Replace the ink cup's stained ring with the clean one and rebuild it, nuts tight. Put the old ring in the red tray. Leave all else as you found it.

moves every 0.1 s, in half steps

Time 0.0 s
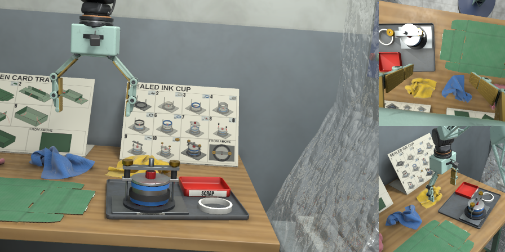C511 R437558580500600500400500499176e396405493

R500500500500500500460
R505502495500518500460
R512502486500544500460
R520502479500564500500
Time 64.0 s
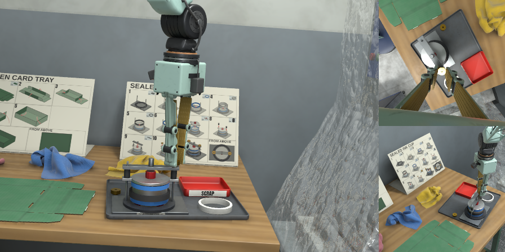C511 R495576553500600500552500585026e433418484

R500500500500420500500
R500500500500420500500
R500500500500420500500
R500500500500420498500
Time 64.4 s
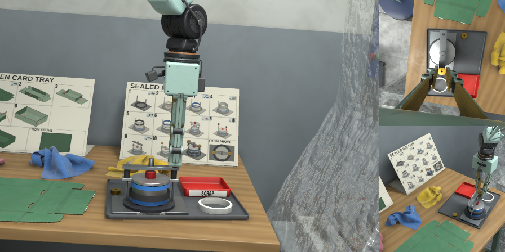C511 R496576553500600500485500599026e433419484

R500500500500420498500
R500500500500420500500
R500500500498420500500
R500500500498420500500
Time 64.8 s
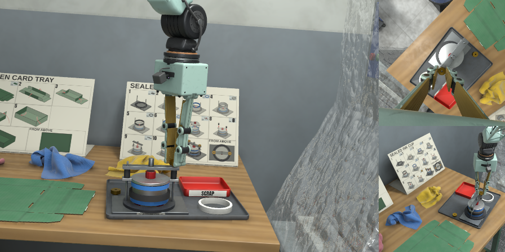C511 R495576553500600500436500577026e433418485

R500500500500420500500
R500500500500420500500
R500500500500420498500
R500500500500420500500
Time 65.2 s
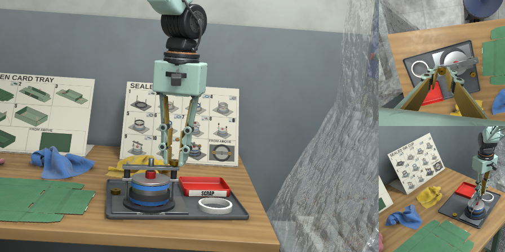C511 R495576553500600500402500518026e433418485

R500500500500420500500
R500500500500420498500
R500500500500420498500
R500500500500420500500
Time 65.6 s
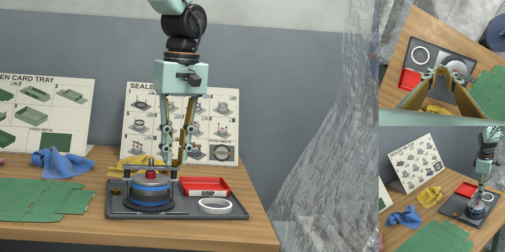C511 R495576553500600500410500457026e433418485

R500500500500420500500
R500500500500420498500
R500500500500420498500
R500500500500420500500
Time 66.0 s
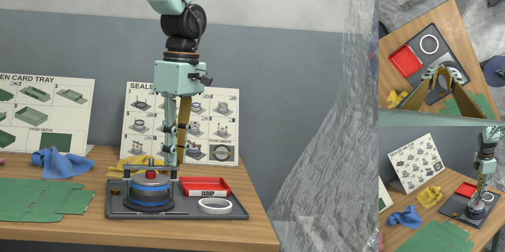C511 R495576553500600500452500412026e432418485

R500500500500420500500
R500500500500420498500
R500500500500420498500
R500500500500420500500
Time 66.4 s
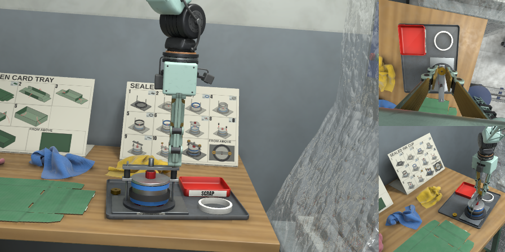C511 R495576553501600500512500401026e432418485

R500500500500420502500
R500500500500424500510
R500500500500446498500
R500500500500476500500
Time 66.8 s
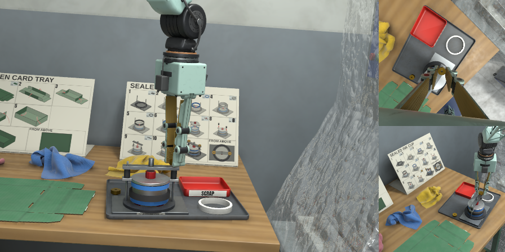C511 R495576553500600500555500416027e432418484

hold
hold
hold
hold
hold
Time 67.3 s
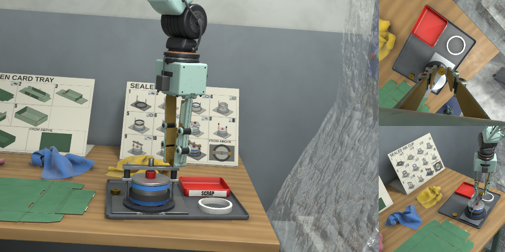C511 R495576553500600500557500418036e433418485

R500500500500534500500
R500500500500570500500
R500500500500582500500
R500500500500580500500
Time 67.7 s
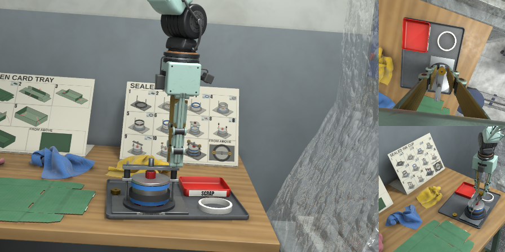C511 R495576553500600500510500401036e433418485

R500500500500580500500
R500500500500580500500
R500500500500580500500
R500500500500580500500
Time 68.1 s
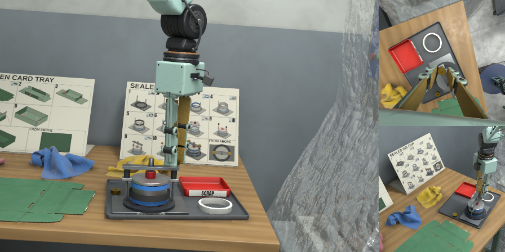C511 R495576553500600500450500413036e433418484

R500498500500580500500
R500500502500580500500
R500500502500580500500
R500500500500580500500
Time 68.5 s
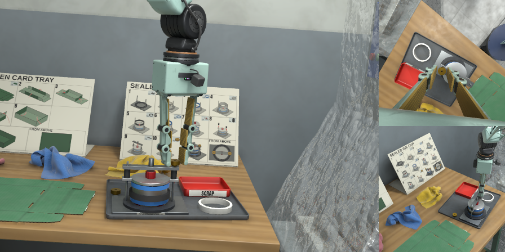C511 R495576553500600500413500451036e432418485

R500500498500580500500
R500500500500578500500
R500500500500580500500
R500500500500580500500
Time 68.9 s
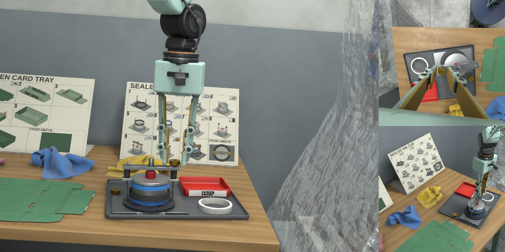C511 R495576553500600500402500519036e432418485

R500500500500580500500
R500500500500580500500
R500500500500580500500
R500500500502580500500
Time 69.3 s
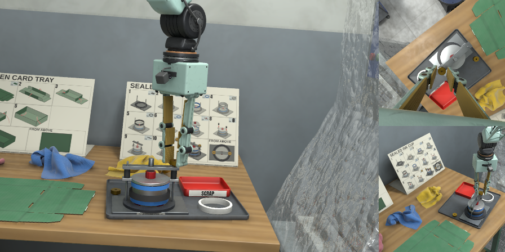C511 R495576553500600500426501567036e432418485

R500500500502578500500
R500500500500580500500
R500500500500580500500
R500500500500580500500
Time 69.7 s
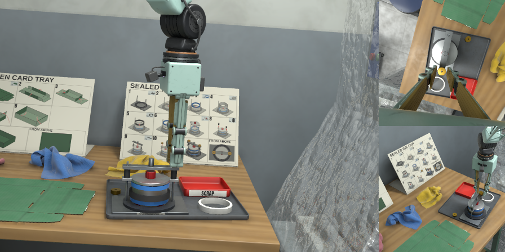C511 R495576553501600500486500599036e432418485

R500498500500580500500
R500500502500580500500
R500502500500580500500
R500500500502580500500
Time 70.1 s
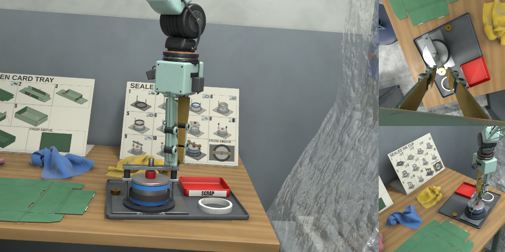C511 R495576553501600500547500588036e432418485

R500500500502580500500
R500500498500580500500
R500500500500578500500
R500500500500580500500
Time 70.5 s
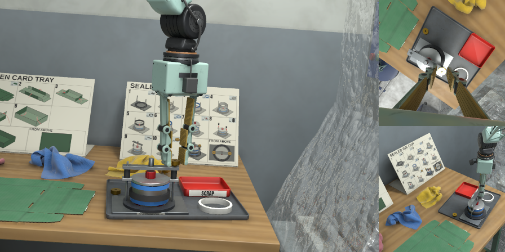C511 R495576553500600500589500545036e432418485

R500500500500580500500
R500500500500564500484
R500500500500534500500
R500500500500496500500
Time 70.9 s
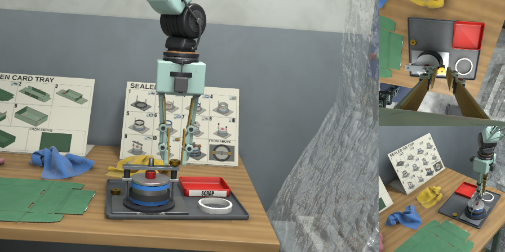C511 R495576553500600500600500509027e432418485

R500500500500454500500
R500500500500426500500
R500500500500418500500
R500500500500418500491
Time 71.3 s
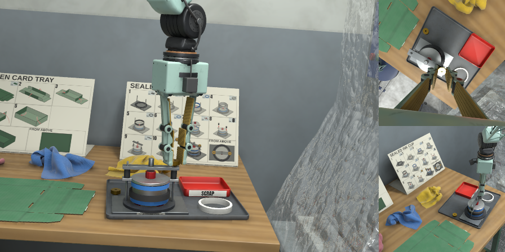C511 R495576553500600500581500559026e432418485

R500500500500418500500
R500500500500420500500
R500500500500420500500
R500500500500420500500
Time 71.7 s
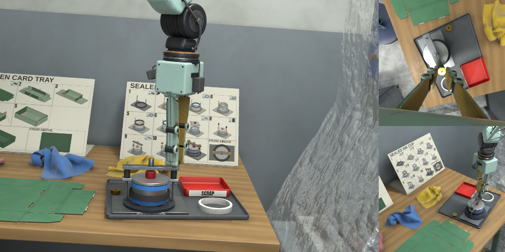C511 R495576553500600500531500595026e432418484

R500500500500420500500
R500500500500420500500
R500500500498420500500
R500500500498420500500
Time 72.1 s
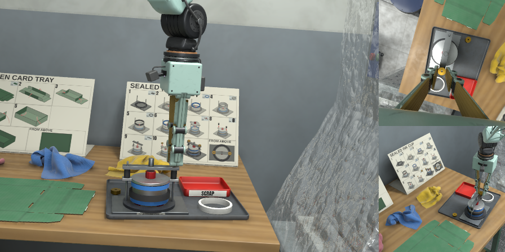C511 R495576553500600500477500597026e432418485

R500500500500420500500
R500500500500420500500
R500500500500420498500
R500500500500420498500
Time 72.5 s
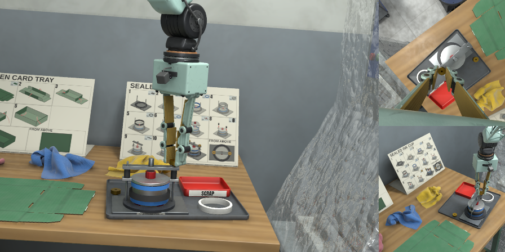C511 R495576553500600501420500560026e432418484

R500500500500420500500
R500500500498420500500
R500500500498420500500
R500500500500420500500
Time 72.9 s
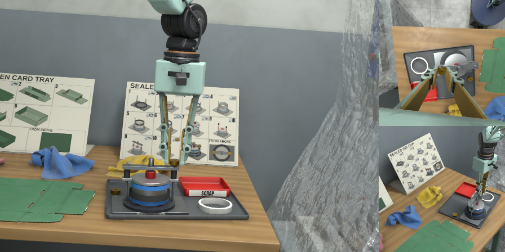C511 R495576553500600500400500502026e433419485

R500500500500420498500
R500500500500420498500
R500500500500420500500
R500500500500420500500
